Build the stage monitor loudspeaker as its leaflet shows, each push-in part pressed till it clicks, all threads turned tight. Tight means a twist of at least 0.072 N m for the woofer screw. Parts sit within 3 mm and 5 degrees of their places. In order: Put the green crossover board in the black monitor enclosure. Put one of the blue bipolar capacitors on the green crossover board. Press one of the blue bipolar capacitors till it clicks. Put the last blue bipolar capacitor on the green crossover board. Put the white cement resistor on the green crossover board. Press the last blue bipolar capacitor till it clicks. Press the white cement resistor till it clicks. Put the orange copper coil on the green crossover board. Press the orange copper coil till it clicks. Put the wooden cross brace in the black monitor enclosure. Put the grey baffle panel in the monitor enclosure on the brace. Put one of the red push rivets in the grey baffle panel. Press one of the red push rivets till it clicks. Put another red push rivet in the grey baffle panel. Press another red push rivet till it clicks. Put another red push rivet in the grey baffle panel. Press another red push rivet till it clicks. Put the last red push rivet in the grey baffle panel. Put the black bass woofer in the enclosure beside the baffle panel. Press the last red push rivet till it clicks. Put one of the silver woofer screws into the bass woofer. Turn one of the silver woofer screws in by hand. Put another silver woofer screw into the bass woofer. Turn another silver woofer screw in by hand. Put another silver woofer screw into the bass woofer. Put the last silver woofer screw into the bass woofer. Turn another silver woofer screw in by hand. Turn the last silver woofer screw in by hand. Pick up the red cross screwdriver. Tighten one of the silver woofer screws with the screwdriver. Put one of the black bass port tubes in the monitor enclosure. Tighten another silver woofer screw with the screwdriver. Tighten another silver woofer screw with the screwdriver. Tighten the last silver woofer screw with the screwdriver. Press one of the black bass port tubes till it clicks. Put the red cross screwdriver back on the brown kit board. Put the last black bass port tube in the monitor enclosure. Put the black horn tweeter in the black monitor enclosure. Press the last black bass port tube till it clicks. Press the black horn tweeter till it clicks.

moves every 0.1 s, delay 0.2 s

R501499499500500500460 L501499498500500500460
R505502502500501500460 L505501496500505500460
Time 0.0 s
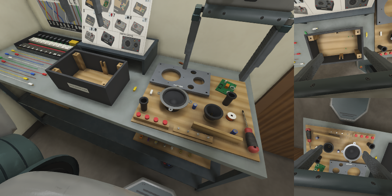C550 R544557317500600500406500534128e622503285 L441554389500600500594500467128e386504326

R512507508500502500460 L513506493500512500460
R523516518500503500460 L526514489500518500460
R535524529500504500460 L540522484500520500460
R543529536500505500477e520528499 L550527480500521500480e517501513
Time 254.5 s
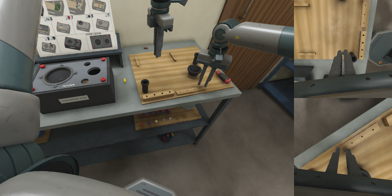C550 R573622373500600500412500547020e619541302 L513587385500600500538500408007e437503348

R502509499 L500499499500451500500e510489495
R502512498 L500499499500437500500
R501512498 L500498499500440500500e514484491
L500498499500460500500
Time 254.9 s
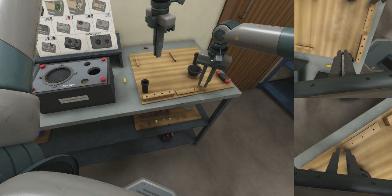C550 R573623373500600500412500547020e619542302 L513587385500600500562500422007e438501347

L500498499500481500500
R500499500
hold
hold
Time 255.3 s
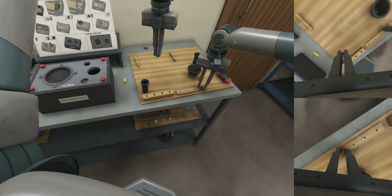C550 R574626372500600500412500547020e619544302 L513587385500600500594500466007e441496344

hold
hold
L499499499
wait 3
R500499499500500500480
hold
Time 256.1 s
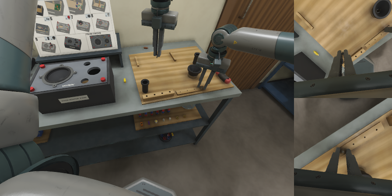C550 R574626373500600500412500547020e619544302 L513587385500600500594500466007e441496344

hold
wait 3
R500490499 L506499496500492500500e504508506
R500480498500498500500 L513499494500484500500e506513509
R501463495501492500500 L517499492500477500500e510515510
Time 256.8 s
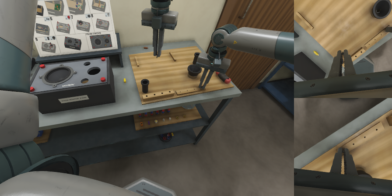C550 R574626373500600500412500547008e619544302 L513587385500600500594500466007e441496344

R503451490500484500500 L518499492500474500500
R506442484500479500500 L512498494500461500500
R507440480499476500500 L507498496500447500500e515489493
R507441479499476500500 L502499498500437500500e515485490
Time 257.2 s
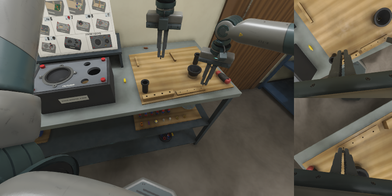C550 R574616371500600500408500540008e621538300 L518587383500600500599500489007e443499346

R507443480499476500500 L500499499500433499500
R505453483500477500500 L499499499500432500500e516484489
R504466487500478500500 L499499499500436500500
R502481492500484500500 L500499499500455500500
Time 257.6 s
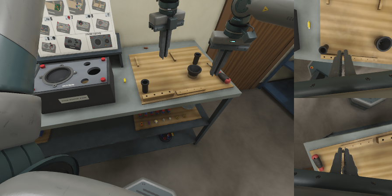C550 R576595365500600500401500511008e625528295 L519587383500600500583500555007e448494343

hold
hold
L499499499500499500500
hold
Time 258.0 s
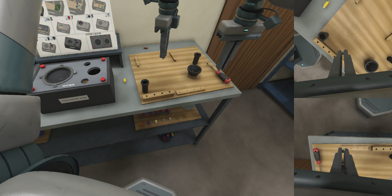C550 R578587362500600500400500490008e627524292 L519587383500600500538500593007e451489340

hold
hold
B501503507
B502509520
B502517535
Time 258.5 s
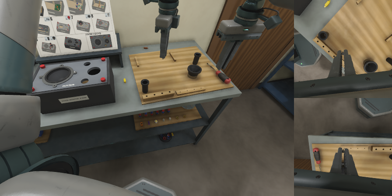C550 R578587362500600500400500490008e627524292 L519587383500600500537500593007e451489340

B503523549
B504528560
B504531568
B504534573
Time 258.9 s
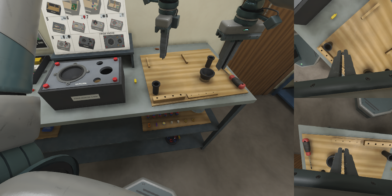C550 R577587362499600500400499490008e625524293 L519587383500600500537500593007e450489340

B504535576
B504534575
B504532571
B504529564
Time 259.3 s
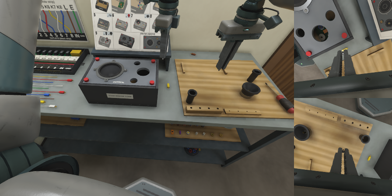C550 R578587362500600500400500490008e626524292 L519587383500600500537500593007e451489339

B503525554
B503519541
B502512527
B501505512
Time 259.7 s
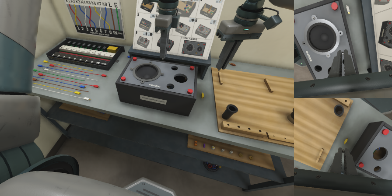C550 R578587362501600500400501490008e627524291 L520587382501600499537500593007e452489339

hold
hold
hold
hold
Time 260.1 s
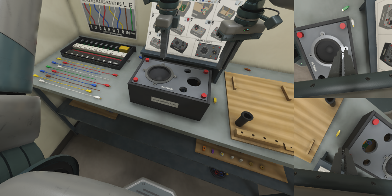C550 R578587362500600500400500490008e627524292 L520587383501600500537500593007e452489339

hold
hold
hold
hold
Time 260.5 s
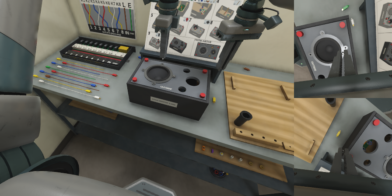C550 R578587362500600500400500490008e627524292 L519587383500600500537500593007e451489340

L500498500500493500500e501506504
L500498501500487500500e499509507
L501499504500482500500e499513509
L502501505500481500500e500515511
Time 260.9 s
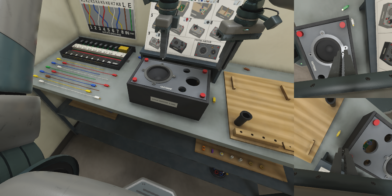C550 R578587362500600500400500490008e627524292 L519587383500600500535500594007e451489340

L502507505500481500500e500518512
L501511502500481500500e499518512
L500513500501481500500e498518512
L500511499501481500500e498516510
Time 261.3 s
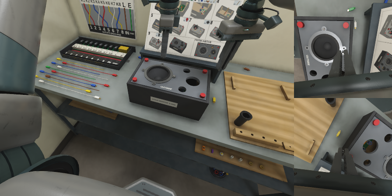C550 R578587362500600500400500490008e627524292 L520587385500600499513501599007e450493342

L500508499500481500500e500512507
L500505499500482500500
L499502499500487500500
L499500499
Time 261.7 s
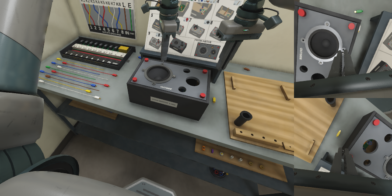C550 R578587362500600500400500490008e627524292 L520592385500600500490500600007e449498345

hold
hold
hold
L500499499
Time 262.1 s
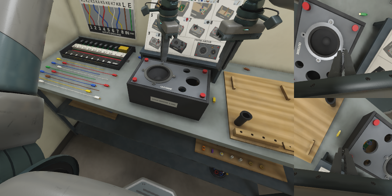C550 R578587362500600500400500490008e627524292 L520592385500600500479500598007e449498345

hold
L500501499
L499504499
L499506499
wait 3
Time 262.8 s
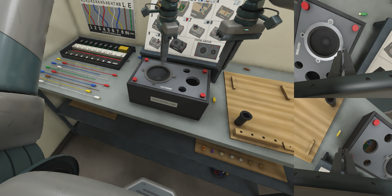C550 R578587362500600500400500490008e627524292 L520594385500600500479500598007e449498346

L499499499
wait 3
L499499500
hold
hold
L499499499
